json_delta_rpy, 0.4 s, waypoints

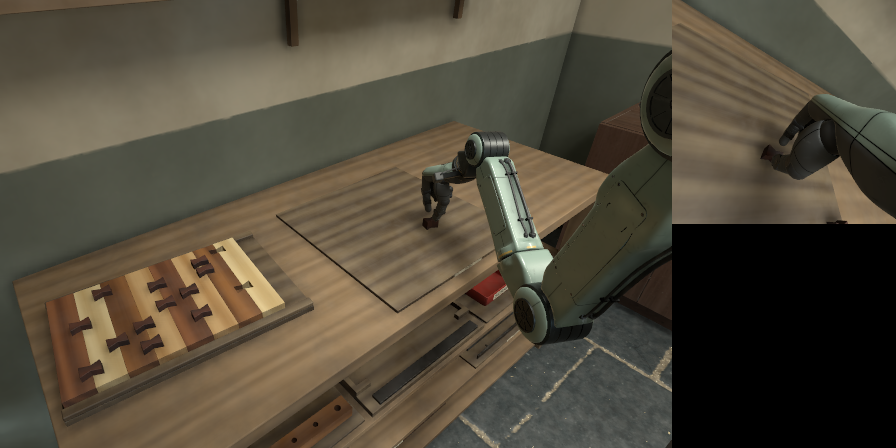R 531 -303 60, 4 -2 -100, 86 -50 5, 8, tips 20 37 148, 21 76 150, 8 53 89, -13 49 79. Base. Camera 89 557 649, 56 -61 -56, -74 -67 0

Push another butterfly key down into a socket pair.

{"arm": {"position": {"x": -1.3, "y": 0.5, "z": -20.9}, "thumb": {"thumb_x": 0.1, "thumb_y": 0.1, "thumb_z": 0.3}, "index": {"index_x": -0.4, "index_y": 0.7, "index_z": -0.1}, "middle": {"middle_x": 0.0, "middle_y": -0.7, "middle_z": -0.6}, "ring": {"ring_x": 0.0, "ring_y": 0.0, "ring_z": 0.1}}, "base": {"forward": -0.1, "left": 0.0, "turn_left": 0.0}}
